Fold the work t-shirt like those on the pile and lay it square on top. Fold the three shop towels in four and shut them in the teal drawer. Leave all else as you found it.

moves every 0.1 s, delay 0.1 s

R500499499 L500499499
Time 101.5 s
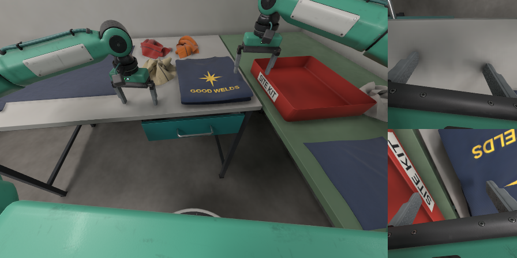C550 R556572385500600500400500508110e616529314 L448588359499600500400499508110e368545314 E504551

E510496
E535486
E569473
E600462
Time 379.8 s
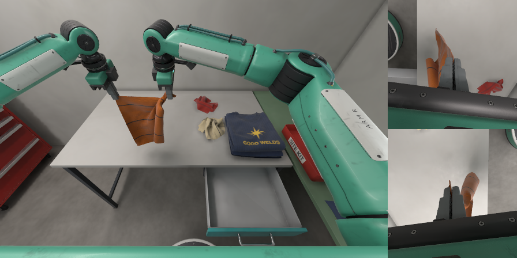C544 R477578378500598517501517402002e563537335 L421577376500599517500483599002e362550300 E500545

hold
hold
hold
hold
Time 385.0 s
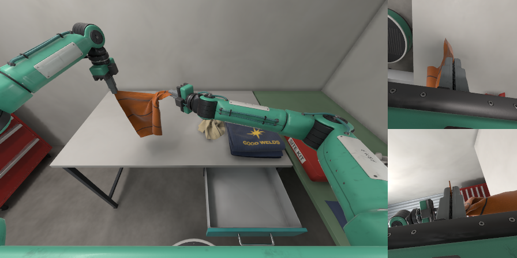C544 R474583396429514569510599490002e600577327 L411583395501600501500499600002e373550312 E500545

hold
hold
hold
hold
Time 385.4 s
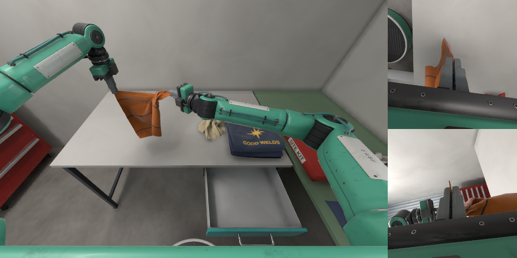C544 R474583396429514569510599490002e600577327 L411583395501600501500500600002e373550312 E500545

hold
hold
hold
hold
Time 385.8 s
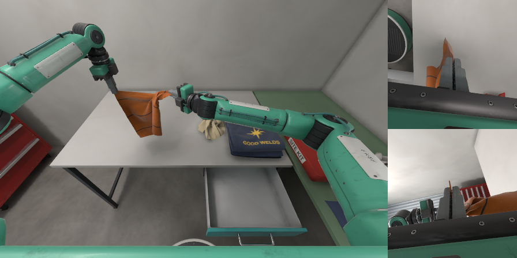C544 R474583396429514569510599490002e600577327 L411583395501600501500500600002e373550312 E500545

hold
hold
hold
hold
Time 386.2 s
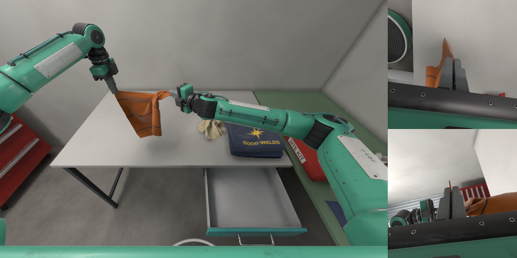C544 R474583396429514569510599490002e600577327 L411583395501600501500500600002e373550312 E500545

hold
R505485496 L502480494500499505500e506487504
R505471492 L506461490500499509500e510472505
R506464490500501500500 L510452488500500511500e513457503
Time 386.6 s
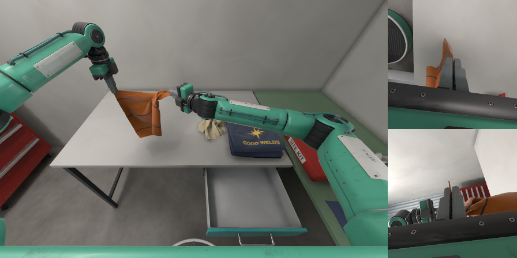C544 R474581395429514569510599490002e601575327 L411580394499600500499500600002e374548312 E500545

R505465489500501500538 L511452488500500510500e515450500
R503465490 L510452489500500510500e518448498
R502468491 L509456489500500509500e520451498
R501479494 L507472493500500506500e515469499
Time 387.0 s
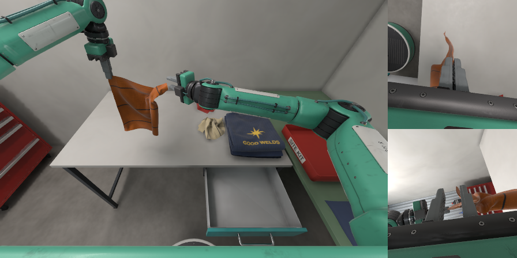C544 R475567392430514570510599490036e603564328 L414560390484599500499500600002e378528311 E500545

R502492497499500501500 L503489496e508488501
R504501497496500502500 L501499499499500502500e507496503
R507505494494500503500 L501499499500500503500e507494503
R512507490491500504500 L503497497500499505500e509491502
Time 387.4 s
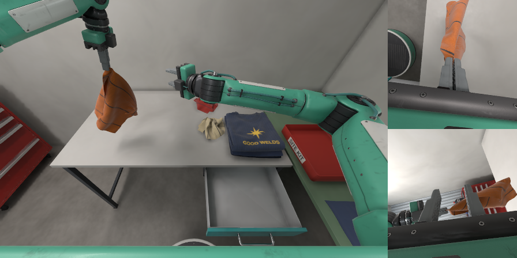C544 R476562390430515570509599488040e604560328 L416554388478597500499500600002e382519310 E500545

R516509488488500506500 L505497496500500507500
R517511487486500507500 L505497496500500508500e512490503
R516514487485500507500 L504498497500500509500e513488502
R512515488484499508500 L504497497500500509500e514488503
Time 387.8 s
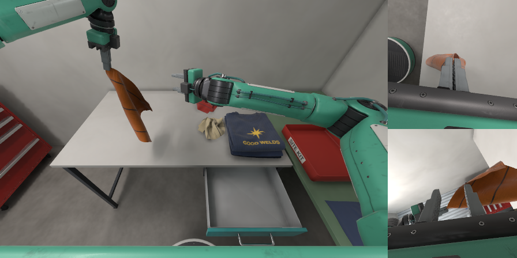C544 R482566386428520567501596471040e610562325 L417553388469595499499500600002e385515310 E500545

R508515490484499508500 L504497497500500509500e515489503
R504516491485500507500 L504497496500500508500e514489502
R500517491484500507497 L504497496500500508500e515490503
R498518491484499508500 L503497496500500509500e514493504
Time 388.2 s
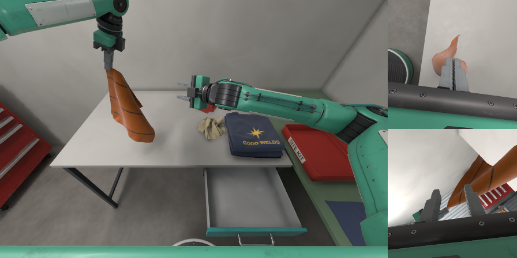C544 R485573382425527561490586450040e615565321 L419552387457590499499500600002e390510310 E500545

R497519492484499508500 L504497497500500509500e514495505
R497520493484500508500 L504498497500500509500e515494505
R496520494484500508500 L504497497500500509500e516492504
R496521494485500507500 L504497496500500508500e515494504
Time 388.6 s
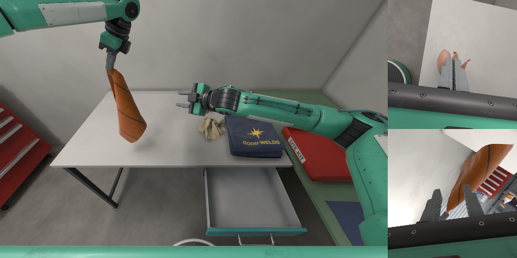C544 R484582379421532553481570431037e615570321 L420552386445584499499500600002e395506311 E500545

R495521493485499507497 L504497496500500508500
R493522493484499507500 L503497496500499509500
R491522495484500508500 L503497497500499509500
R489524495485500508500 L504497497500500509500
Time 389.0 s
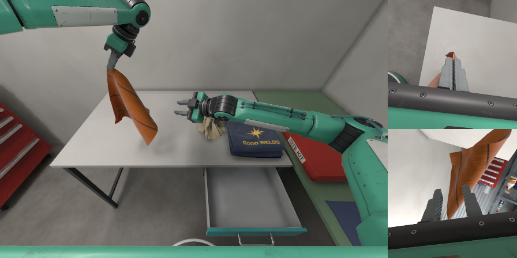C544 R482592377417534545475549416034e614574320 L421551385435576499499500600002e400503312 E500545

R488524496485500507500 L504497497500500508500
R486525497484500507500e488504506 L504496496500500508500
R484525497484499508497 L504497496500500509500
R483524498486499507500 L503497497500500508500
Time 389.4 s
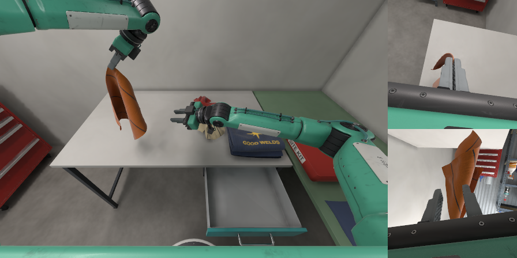C544 R476603376414534537471525408034e610579321 L423549384426567499499500600002e404502314 E500545

R483522498487500506500 L503497497500500507500e515496503
R485518499490500505500 L503497497500500506500
R488513498492500504500e486502506 L503497497500500505500
R494506499e492505502
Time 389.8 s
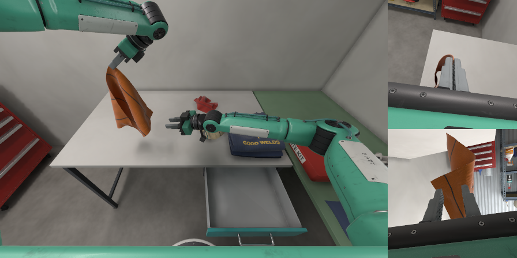C544 R469612375410532529470503405031e604579325 L425549384419558499499500600002e410500314 E500545

R497502497
hold
hold
hold
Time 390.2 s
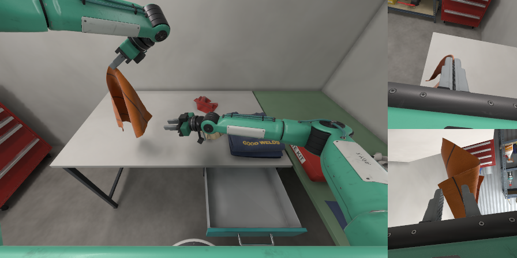C544 R468615376410532528470500405031e602581325 L425549383418557499499500600002e410500314 E500545

hold
R499499497
R498499496
hold
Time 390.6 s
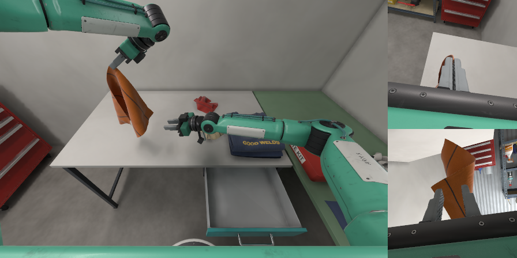C544 R468615376410532528470500405031e602581325 L425549383418557499499500600002e410500314 E500545

R498498497
hold
hold
hold
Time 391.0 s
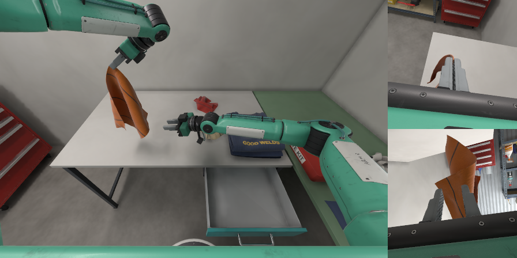C544 R467614375410532528470500405031e602582325 L425549383418557499499500600002e410500314 E500545

hold
hold
hold
hold
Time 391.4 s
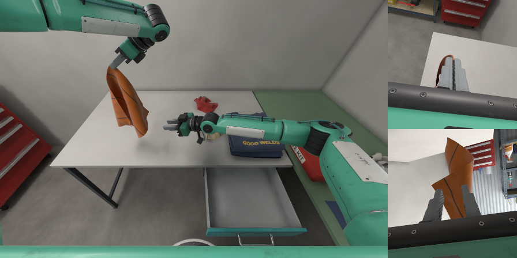C544 R467614375410532528470500405031e602582325 L425549383418557499499500600002e410500314 E500545

hold
hold
hold
hold
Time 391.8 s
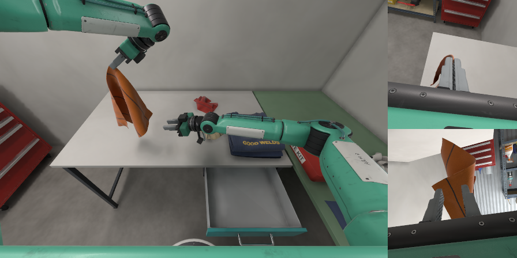C544 R467614375410532528470500405031e602582325 L425549383418557499499500600002e410500314 E500545

hold
hold
hold
hold
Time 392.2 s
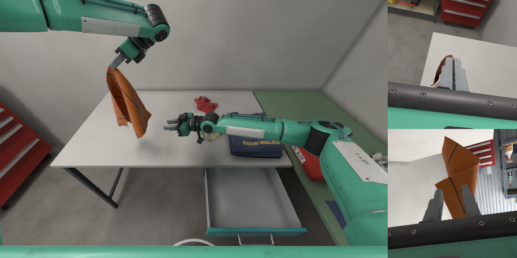C544 R467614375410532528470500405031e602582325 L425549383418557499499500600002e410500314 E500545

hold
hold
hold
hold
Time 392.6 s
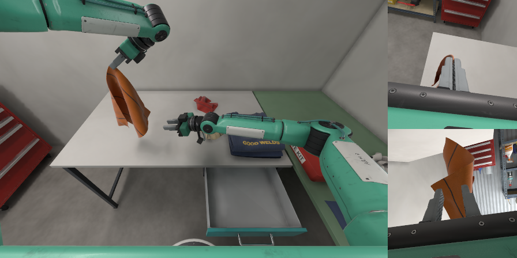C544 R467614375410532528470500405031e602582325 L425549383418557499499500600002e410500314 E500545

hold
hold
hold
hold
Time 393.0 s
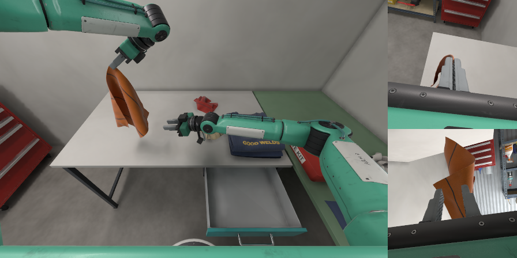C544 R467614375410532528470500405031e602582325 L425549383418557499499500600002e410500314 E500545

hold
hold
hold
hold
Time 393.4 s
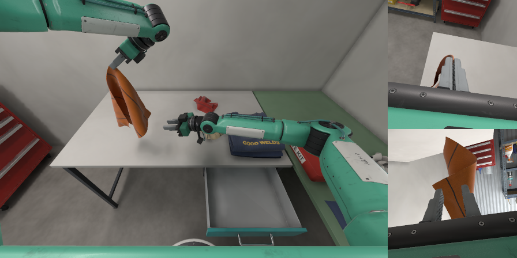C544 R467614375410532528470500405031e602582325 L425549383418557499499500600002e410500314 E500545

hold
hold
hold
hold
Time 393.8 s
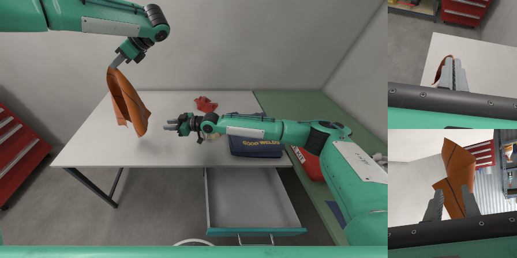C544 R467614375410532528470500405031e602582325 L425549383418557499499500600002e410500314 E500545

hold
hold
hold
hold
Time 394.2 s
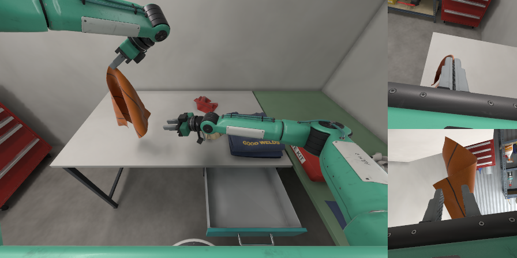C544 R467614375410532528470500405031e602582325 L425549383418557499499500600002e410500314 E500545

hold
hold
hold
hold
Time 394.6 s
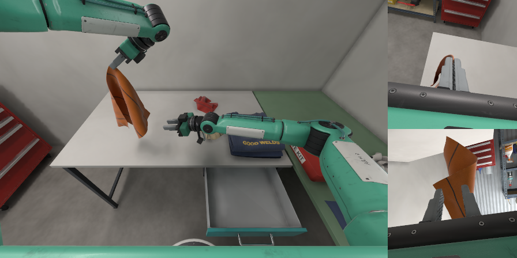C544 R467614375410532528470500405031e602582325 L425549383418557499499500600002e410500314 E500545

hold
hold
hold
hold
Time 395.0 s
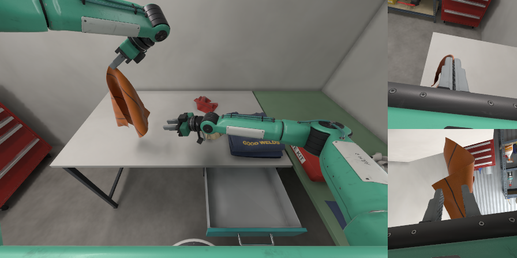C544 R467614375410532528470500405031e602582325 L425549383418557499499500600002e410500314 E500545

hold
hold
hold
hold
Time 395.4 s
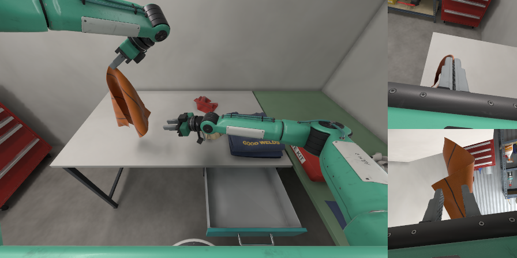C544 R467614375410532528470500405031e602582325 L425549383418557499499500600002e410500314 E500545

hold
hold
hold
hold
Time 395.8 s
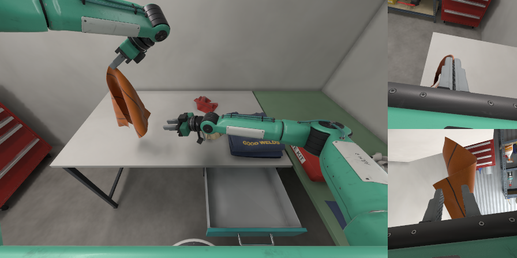C544 R467614375410532528470500405031e602582325 L425549383418557499499500600002e410500314 E500545

hold
hold
hold
hold
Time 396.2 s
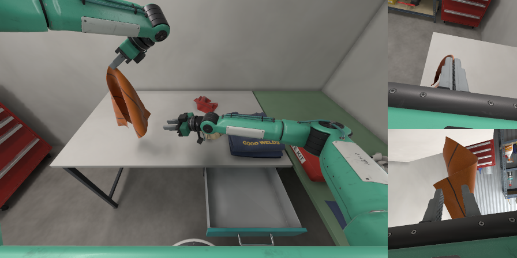C544 R467614375410532528470500405031e602582325 L425549383418557499499500600002e410500314 E500545

hold
hold
hold
hold
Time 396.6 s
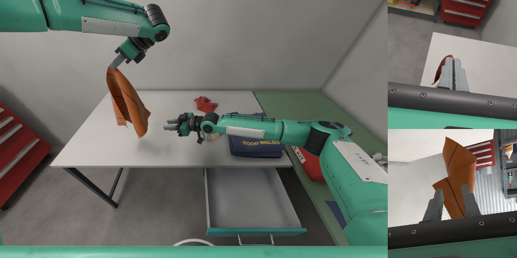C544 R467614375410532528470500405031e602582325 L425549383418557499499500600002e410500314 E500545

hold
hold
hold
hold
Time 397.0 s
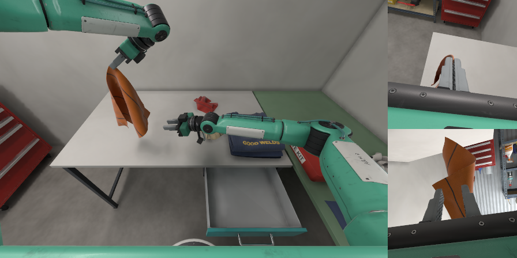C544 R467614375410532528470500405031e602582325 L425549383418557499499500600002e410500314 E500545

hold
hold
hold
hold
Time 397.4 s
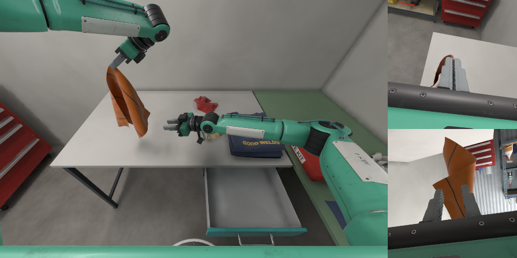C544 R467614375410532528470500405031e602582325 L425549383418557499499500600002e410500314 E500545

hold
hold
hold
L500499499500502500500
L501499500500505500500
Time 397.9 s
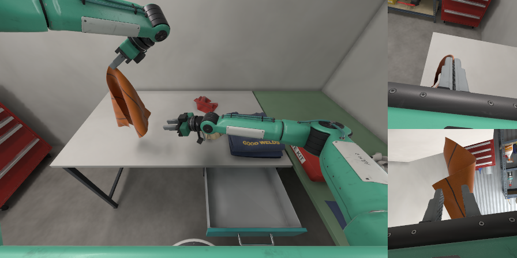C544 R467614375410532528470500405031e602582325 L425549384418557499499500600002e410500314 E500545

L502499501500508500500e499497497
L502499501500510500500
L502499502500511500500
R500499498 L502499503500513500500
